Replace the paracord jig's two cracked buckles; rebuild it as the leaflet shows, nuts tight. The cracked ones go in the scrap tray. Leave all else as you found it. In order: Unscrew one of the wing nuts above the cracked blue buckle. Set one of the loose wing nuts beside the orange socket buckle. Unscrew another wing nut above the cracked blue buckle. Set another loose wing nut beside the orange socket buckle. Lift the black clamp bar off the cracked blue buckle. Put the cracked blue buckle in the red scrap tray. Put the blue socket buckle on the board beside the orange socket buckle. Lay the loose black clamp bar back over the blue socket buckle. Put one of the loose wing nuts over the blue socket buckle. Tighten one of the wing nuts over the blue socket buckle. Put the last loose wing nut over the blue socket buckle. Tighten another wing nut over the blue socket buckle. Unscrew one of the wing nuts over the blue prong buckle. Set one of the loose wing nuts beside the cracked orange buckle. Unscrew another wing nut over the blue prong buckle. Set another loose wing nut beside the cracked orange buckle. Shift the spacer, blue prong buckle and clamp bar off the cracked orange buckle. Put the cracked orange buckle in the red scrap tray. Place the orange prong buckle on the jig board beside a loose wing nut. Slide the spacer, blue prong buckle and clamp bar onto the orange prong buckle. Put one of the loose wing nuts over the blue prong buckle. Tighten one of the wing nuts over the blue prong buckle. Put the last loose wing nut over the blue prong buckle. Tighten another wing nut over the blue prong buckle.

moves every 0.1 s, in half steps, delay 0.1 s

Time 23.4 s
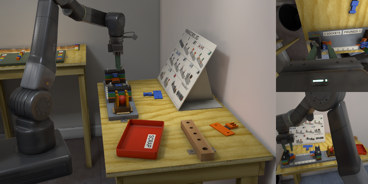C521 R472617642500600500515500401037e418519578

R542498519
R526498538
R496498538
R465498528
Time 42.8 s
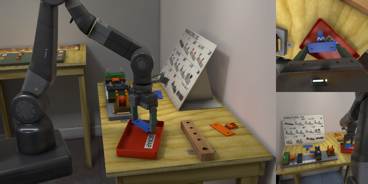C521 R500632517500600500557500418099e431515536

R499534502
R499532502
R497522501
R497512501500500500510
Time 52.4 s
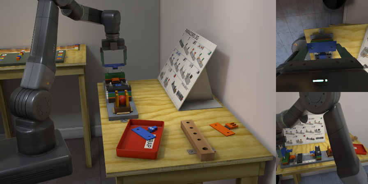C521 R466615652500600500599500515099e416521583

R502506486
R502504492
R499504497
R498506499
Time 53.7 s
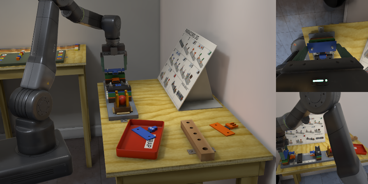C521 R466622649500600500599500515099e417521583

R499512497
R499506497500500500511
hold
hold
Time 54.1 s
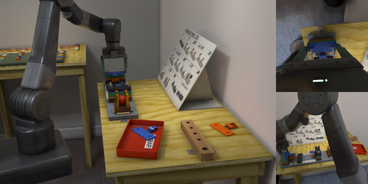C521 R466625649500600500599500515099e418522584

hold
hold
hold
R499482497
R499464497500500500495
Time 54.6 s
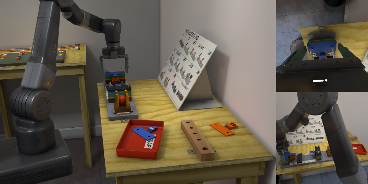C521 R466625649500600500599500515110e418522584

R500450496
R501446487
R504456462
R508472433
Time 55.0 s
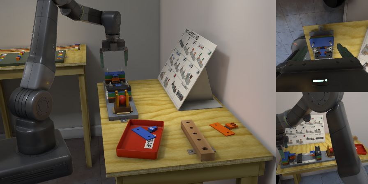C521 R466615648500600500599500515105e416520580

R513490409
R515502401
R510516421
R505530452
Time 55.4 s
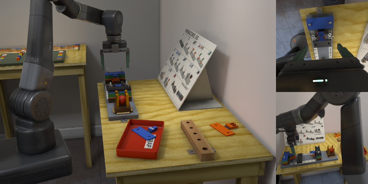C521 R469613629500600500599500515105e414515568

R501552478
R501568494
R501560498
R500542500
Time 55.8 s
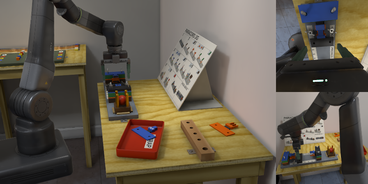C521 R470626625500600500599500515105e415515569

R498520499
R498506499
hold
hold
R499510497
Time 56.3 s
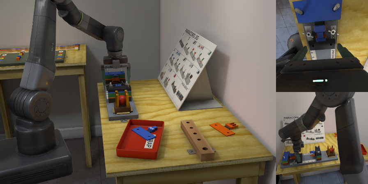C521 R470630625500600500599500515105e417517572

R501522498
R500526500
R500524500
R499516497
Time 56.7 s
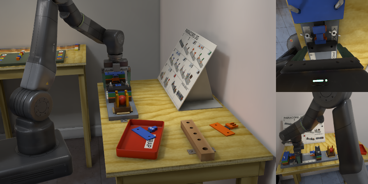C521 R470634625500600500599500515105e418518574

hold
hold
R498498499500500500460
R498498499500500500460
R499498497500500500460
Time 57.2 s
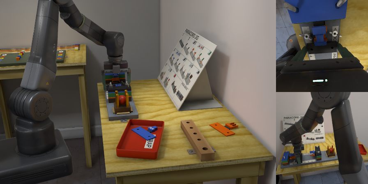C521 R470636625500600500599500515105e419518575

hold
R501498498500500500490
R500498500500500500490
R498498499500500500490
hold
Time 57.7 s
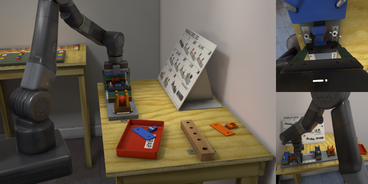C521 R470636625500600499599500515099e419518575

hold
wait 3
R501484498
R501468498
R499446497
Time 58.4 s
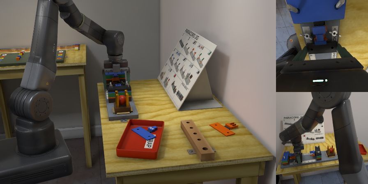C521 R470634625500600499599500515099e419518574

R499432497
R498426499
R498428504
R495440520
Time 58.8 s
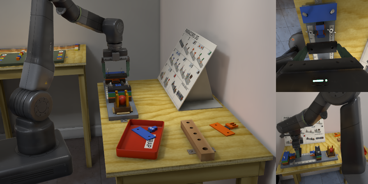C521 R470619625500600500599500515099e415515568

R492456541
R491474568
R487488586
R486504584
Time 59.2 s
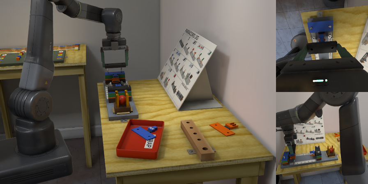C521 R468611637500600499599500515099e414515570

R489514567
R495520540
R498520514
R497512501
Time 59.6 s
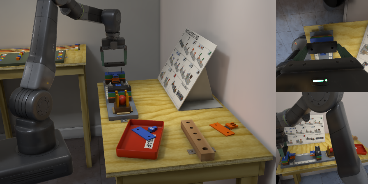C521 R466614649500600499599500515099e416520580

hold
hold
hold
R502502496
R502504496
